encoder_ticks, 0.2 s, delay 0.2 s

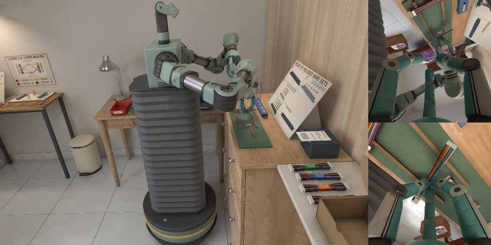R joints 71 45 -71 118 -136 114 -72, 438 -174 1021, 2 13 -99, 25 -96 -12, 1, tips 0 -9 147, 7 5 147, -7 5 147. L joints 56 29 -31 124 -126 115 49, 408 40 1162, 0 -70 -71, 99 9 -9, 26, tips 0 21 147, 18 -10 147, -18 -10 147. Torso joints 466. Base. Camera 228 -1411 1588, -9 89 -45, 99 5 -9
2856,2556,1239,3391,499,3349,1232,1,0,-9,147,7,5,147,-7,5,147,2684,2383,1690,3454,618,3356,2602,26,0,21,147,18,-10,147,-18,-10,147,466,0,0,2048

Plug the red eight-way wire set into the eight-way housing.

2784,2611,1342,3425,645,3161,918,0,0,-6,145,4,2,145,-3,1,145,2684,2307,1714,3397,545,3448,2987,26,0,22,147,18,-10,146,-18,-10,147,466,0,0,2048
